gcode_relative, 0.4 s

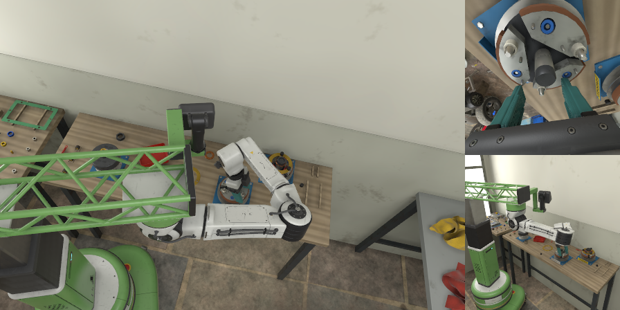R 629 201 79, 30 -21 -93, 57 82 0, 61. Base. Camera 374 -378 1313, 16 52 -84, 98 -15 10

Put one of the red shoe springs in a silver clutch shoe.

G91 G1 X-44.8 Y20.2 Z55.6 A1.5 B2.1 C0.7 S60.5
